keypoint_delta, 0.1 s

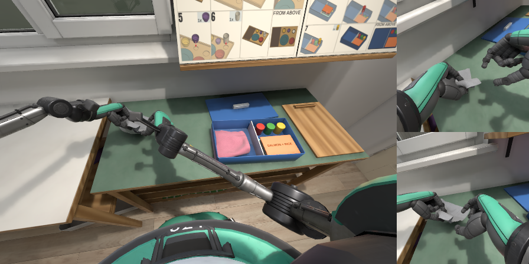R -187 418 328, -72 67 19, 21 -5 98, 22, tips 15 21 124, 16 73 125, 6 43 74, -10 40 66, -22 39 60. L -264 443 350, 36 93 -10, -24 -1 -97, 0, tips 16 -40 124, 16 -55 125, 6 -45 62, -10 -43 55, -22 -42 51. Base. Head -8 49. Camera 567, 1 81 59, 100 -1 0

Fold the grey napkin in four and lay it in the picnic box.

R491501485503502525505486531t500501500i500500500m500500500l500500500 L500500500t500494498i501507498m500500500r500500500l501501500 B500500500 E499499
